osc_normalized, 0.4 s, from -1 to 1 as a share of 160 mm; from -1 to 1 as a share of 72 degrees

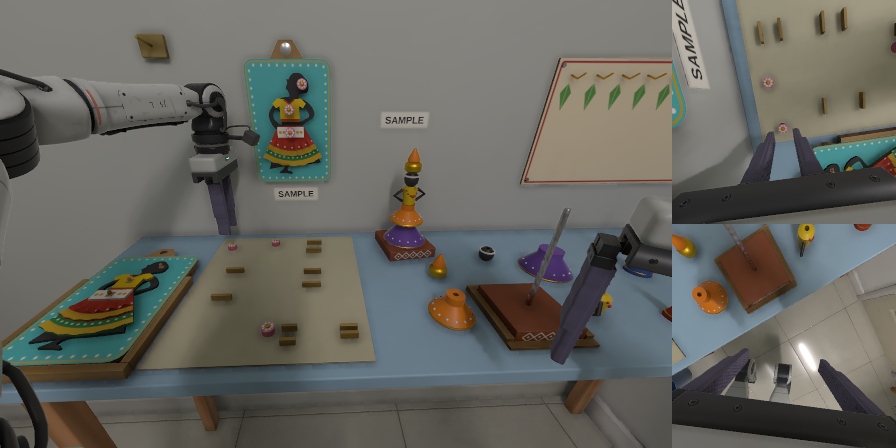R 440 -95 95, 0 0 -100, 0 -100 0, 128. L 439 576 65, -1 0 -100, -79 -62 1, 33. Base. Head 36 26. Camera 145 54 333, 73 53 -44, 59 -81 0

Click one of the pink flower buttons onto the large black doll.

[0.000, 0.000, 0.000, 0.000, 0.000, 0.000, -1.00, 0.000, -0.002, -0.014, 0.000, 0.000, 0.000, 0.48, 0.000, 0.000, 0.000, 0.000, 0.000]
